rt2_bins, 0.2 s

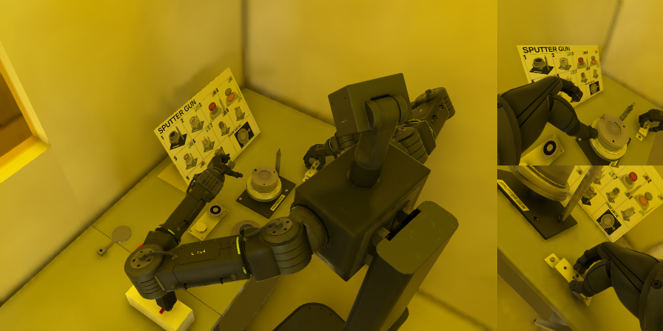R 408 -311 30, 0 0 -100, 91 41 0, 20, tips 12 23 104, 20 55 105, 6 56 105, -8 34 56, -18 33 50. L 468 29 232, -9 -76 -64, -99 12 0, 65, tips 13 -1 105, 20 -78 106, 6 -78 105, -8 -34 56, -18 -33 50. Base. Camera -237 588 1249, 50 -44 -75, -66 -75 0

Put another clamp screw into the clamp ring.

0 128 128 128 128 128 128 217 128 130 128 128 126 128 128 126 128 128 128 128 128 128 128 128 128 128 128 128 128 51 128 128 128 128 128 128 128 128 128 128 128 128 128 128 128 128 128 128
